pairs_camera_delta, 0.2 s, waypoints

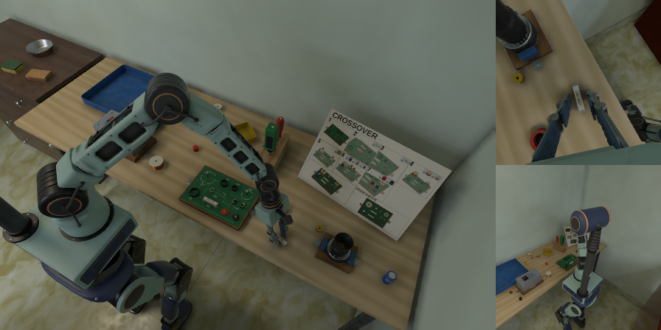R 108 246 1047, 20 74 64, -67 58 -46, 35. Base. Camera 1010, 1 -60 -80

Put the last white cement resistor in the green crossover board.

position x=+1 y=+1 z=+1 rotation rx=+0.1 ry=+0.1 rz=-0.1 | base forward=+0 left=+0 turn_left=+0.0
